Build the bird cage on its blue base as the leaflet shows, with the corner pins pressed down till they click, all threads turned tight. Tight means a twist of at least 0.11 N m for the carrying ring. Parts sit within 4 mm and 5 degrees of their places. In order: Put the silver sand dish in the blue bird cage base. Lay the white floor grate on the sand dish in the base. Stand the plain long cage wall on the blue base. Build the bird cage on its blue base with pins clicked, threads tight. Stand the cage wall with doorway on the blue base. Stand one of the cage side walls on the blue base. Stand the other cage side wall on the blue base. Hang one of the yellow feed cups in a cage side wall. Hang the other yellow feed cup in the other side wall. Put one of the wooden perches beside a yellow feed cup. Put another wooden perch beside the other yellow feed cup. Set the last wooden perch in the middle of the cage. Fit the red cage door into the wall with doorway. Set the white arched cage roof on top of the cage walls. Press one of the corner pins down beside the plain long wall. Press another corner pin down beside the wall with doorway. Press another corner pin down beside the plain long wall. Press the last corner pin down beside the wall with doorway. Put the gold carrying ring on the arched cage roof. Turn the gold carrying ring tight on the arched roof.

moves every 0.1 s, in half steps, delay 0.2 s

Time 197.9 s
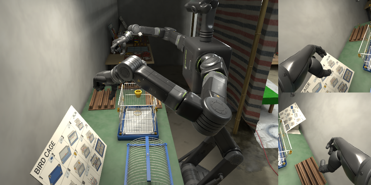C526 R460592588474594478429466439028t516517606i516577608m506543574r490540566l478539559e555570651 L462592442473594521573534441055t515488624i524418625m506418626r490460566l479461560e554586384

hold
hold
L501500503
L500500504
hold
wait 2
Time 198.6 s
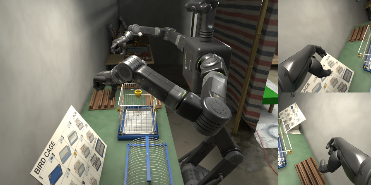C526 R460592588474594478429466439028t516517606i516577608m506543574r490540566l478539559e555570651 L462592443473594521573534441055t515488624i524418625m506418626r490460566l479461560e554586385

Rt500500501i500501502m500500501
Rt501496508i500507510m499501512
Rt503487515i502518516m499514535
Rt499477515i505524513m499537546
Rt498476509i505518506m501558537
Rt498485502i503510500m501549516
Rt499494500i504504500m501527502
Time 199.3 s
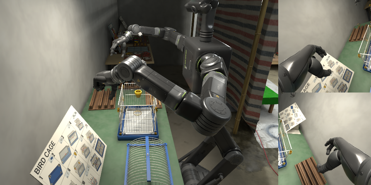C526 R460592588474594478429466439079t516496624i520602625m505577623r490540566l478539559e555570651 L462592443473594521573534441055t515488624i524418625m506418626r490460566l479461560e554586385

Rt500497499m501510499
hold
hold
Rm500501500 B499503500
B497509500
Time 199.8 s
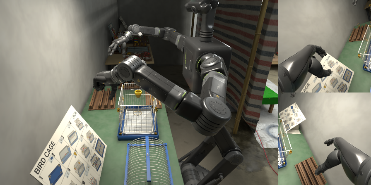C526 R460592588474594478429466439096t515488623i524604625m507606625r490540566l478539559e555570651 L462592443473594521573534441055t515488624i524418625m506418626r490460566l479461560e554586385

L501498496502502501500 B494518500
B492527500
B489536500
B486544500
B484549500
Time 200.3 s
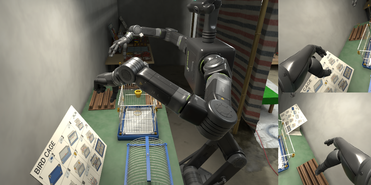C526 R463592577474594478428466439096t515488623i524604625m507606625r490540566l478539559e558570640 L465592432473594522573534440055t515488624i524418625m506418626r490460566l479461560e558586373

L504498500 B483555500
B482558500
B481561499
B481562499
B480563500
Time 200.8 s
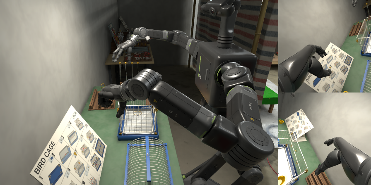C526 R473592547474594478428466439096t515488623i524604625m507606625r490540566l478539559e569570610 L475592402473594522572535440055t515488624i524418625m506418626r490460566l479461560e567586343

B480562500
B482557500
B483553500
B485548500
B487541500
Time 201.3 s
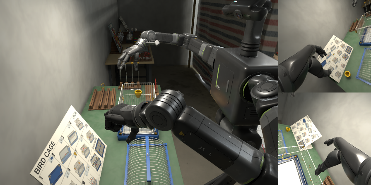C526 R484592513474594478428466439096t515488623i524604625m507606625r490540566l478539559e579570578 L486592368473594522572535441055t515488624i524418625m506418626r490460566l479461560e578586311

B490533500
B492525500
B495517500
B498508500
hold
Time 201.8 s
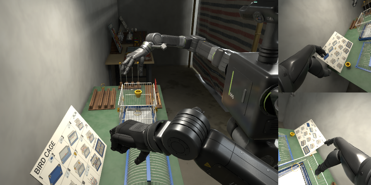C526 R490592497474594478428466439096t515488623i524604625m507606625r490540566l478539559e585570561 L491592352473594522572535440055t515488624i524418625m506418626r490460566l479461560e583586295

hold
hold
hold
hold
R494522459497506497500t500508502i500495501m500495501
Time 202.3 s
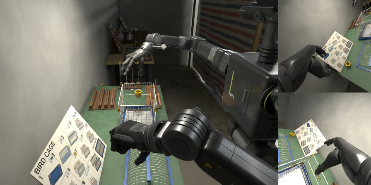C526 R489592498474594478428466439096t515488623i524604625m507606625r490540566l478539559e585570560 L491592353473594522572535440055t515488624i524418625m506418626r490460566l479461560e583586294

R484546425494512493500t500514502i500490501m500489501
R478564401493514491500t499514501i500489500m500488500
R476562401493516491500m500489500
R478562401493516491500i500494499m500491500
R480560402493516491500m500495500e426498458 L502498501
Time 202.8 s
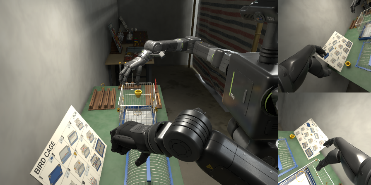C526 R486603481477594476421468447076t515502626i524592626m507594626r490540566l478539559e574570556 L491592352473594522572535440055t515488624i524418625m506418626r490460566l479461560e583586294

R481560405493516491500t500501498m500497500
R479558404493516491500t500499500i500497500m500497499
R479560404493518491500t501505501i500495500m500495499r500500498l501500498
R479560404492516493500t500502500i500499500m500499500r499500500l501500500
R479562404492516493500t500507500i500499500m500499500r500500499
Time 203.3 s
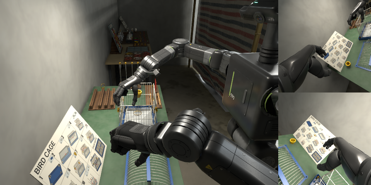C526 R480618456482595474413473460066t515505625i524586625m506586625r490540566l479539559e555573544 L491592352473594522572535440055t515488624i524418625m506418626r490460566l479461560e583586294

R479562404493516491500t500499499i500503500m500502500r500500501
R481560405493518491500i500502500m500502500l500500501e441548415
R481560405492518493500t500497500e447544411
R481560405492516493500
R480560407493516491500
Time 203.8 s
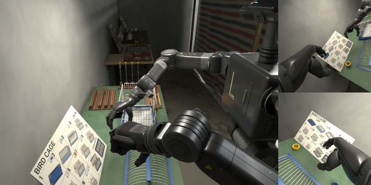C526 R474634432486594470406478474066t515506624i524587626m507587625r490540566l479539560e539585524 L491592352473594522572535440055t515488624i524418625m506418626r490460566l479461560e584586294

R480558407493516491500
R480560407492516493500
R480560407492516493500e482544390
R479560406493516491500
R479560406493516491500
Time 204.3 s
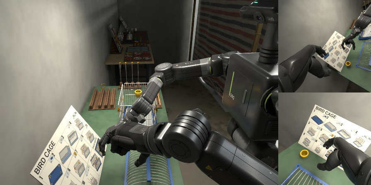C526 R469650408489593466402484488066t515506625i524587626m507587625r490540566l479539560e532597499 L491592352473594522572535440055t515488624i524418625m506418626r490460566l479461560e583586294

R481558411492516493500
R489536444495510496500
hold
hold
hold
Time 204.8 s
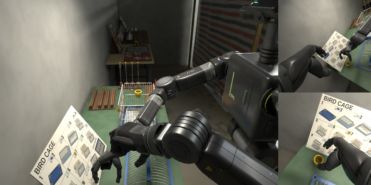C526 R465661390491592462401490498066t515506625i524587626m507587625r490540566l479539560e532604478 L491592351473594522572535440055t515488624i524418625m506418626r490460566l479461560e583586294

R500498504
hold
hold
hold
hold
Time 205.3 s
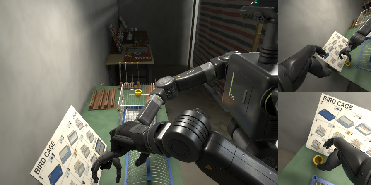C526 R465661390491592462401490498066t515506625i524587626m507587625r490540566l479539560e532604477 L491592352473594522572535440055t515488624i524418625m506418626r490460566l479461560e583586294

hold
hold
hold
R501496503
hold
R500496504
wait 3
R505530491
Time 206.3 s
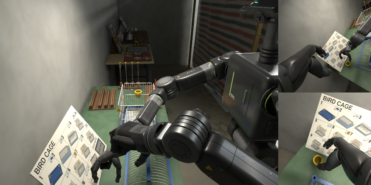C526 R465661391491592462401490499066t515506625i524587626m507587625r490540566l479539560e532604478 L491592352473594522572535440055t515488624i524418625m506418626r490460566l479461560e583586294

R509562482e514526463
R512568481
R505548491
R503534499
R503528503
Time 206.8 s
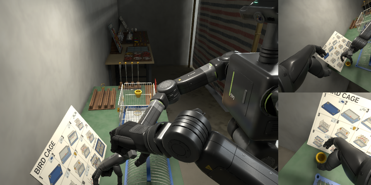C526 R466671388491592462401490498066t515506625i524587626m507587625r490540566l479539560e535609472 L491592352473594522572535440055t515488624i524418625m506418626r490460566l479461560e583586294

R504518501
R504506501500502500500
hold
R501496503
hold
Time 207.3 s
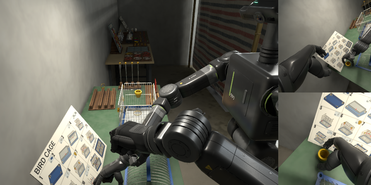C526 R466676388491592463401490499066t515506625i524587626m507587625r490540566l479539560e536612470 L491592352473594522572535440055t515488624i524418625m506418626r490460566l479461560e583586294

Rt500504500i500495500m500495500
hold
Rt500504500m500495500
Rt500504500i500495500m500495500
Rt500504500i500495500m500495500
Rt500504500i500495500m500495500
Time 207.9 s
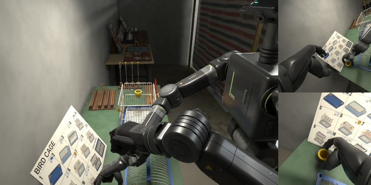C526 R466676388491592463401490499058t515510625i524582626m506582625r490540566l479539560e536612470 L491592352473594522572535440055t515488624i524418625m506418626r490460566l479461560e583586294

Rt500504500i500495500m500495500
Rt500504500i500495500m500495500
Rt500504500i500495500m500495500
Rt500504500i500495500m500495500
Rt500499500i500497500m500501500
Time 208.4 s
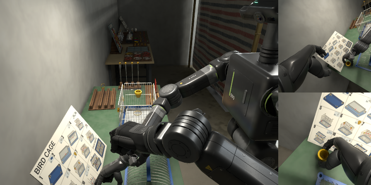C526 R466676388491592463401490499044t515516625i524574626m506575625r490540566l479539560e536612470 L491592352473594522572535440055t515488624i524418625m506418626r490460566l479461560e583586294

Rt500506499m500498499l500500499
Rt500512498i499496499m500496498r500500497l500500498
Rt501517497i499494498m500493498l501500497
Ri499493498r500500497
Ri499492498m500492498r500500497l501501497
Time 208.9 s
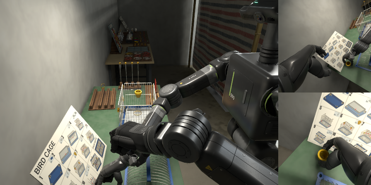C526 R466676388491592463401490499041t515517624i523572625m507573625r490540564l479539558e536612470 L491592352473594522572535440055t515488624i524418625m506418626r490460566l479461560e583586294

Rr500500497
Rr500500497l500500498
Rr500500497l500500498
hold
R502488501r500501497l500501498
R502476501
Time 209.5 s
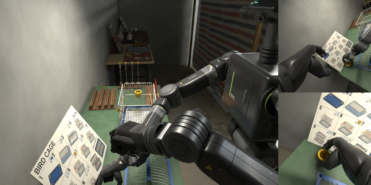C526 R466676388491592463401490499040t515517624i523572625m507573625r490540559l479540553e536612470 L491592352473594522572535440055t515488624i524418625m506418626r490460566l479461560e583586294

R501460503
R503448503r499501499l500501499
R504436501e483466515
R501434503
R501454503m499492498r500502499l500501499
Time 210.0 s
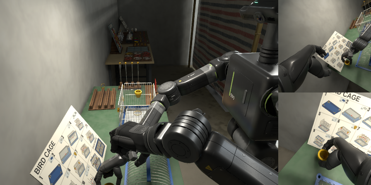C526 R466667387491592462401490499040t515517624i523572625m507573625r490541557l478541552e534607473 L491592352473594522572535440055t515488624i524418625m506418626r490460566l479461560e583586294

hold
hold
hold
hold
hold
hold
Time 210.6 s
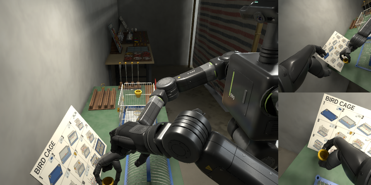C526 R466661387491592463401490499040t515517624i523572625m506573625r490543556l478542551e533604475 L491592352473594522572535440055t515488624i524418625m506418626r490460566l479461560e583586294

R512470537
R520444570
R521426594499500502500e490464610
R526428594e496460604
R527428592e503460598
R526428589e509460593
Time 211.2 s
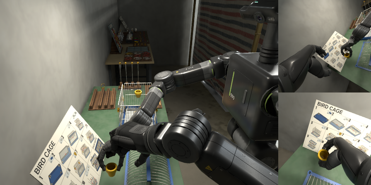C526 R470650403490592462401489499040t515517624i523572625m506573625r490543556l478542551e531599494 L491592352473594522572535440055t515488624i524418625m506418626r490460566l479461560e583586294

R525428591e516460592
R525428591e521456590
R524428593500500500500
R525432596
R528436599
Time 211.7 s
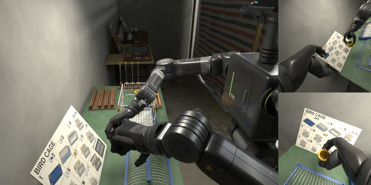C526 R475633424490592462401489500040t515517624i523572625m506573625r490543556l478542551e536589517 L491592352473594522572535440055t515488624i524418625m506418626r490460566l479461560e584586294

R528442601e550464586
R528450605e557466584
R529456608500500500500e566470584
R531466608e575478583
R530470610e579482573
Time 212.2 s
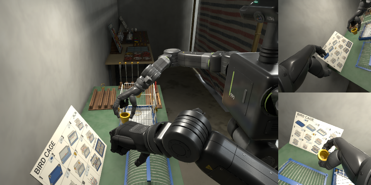C526 R482620449489592463401488500040t515517624i523572625m506573625r490543556l478542551e549581538 L491592352473594522572535440055t515488624i524418625m506418626r490460566l479461560e584586294

R530478610500500500500e584486567
R528482611e588486562
R529486612t500515497i500493499
R531488608
R529496601
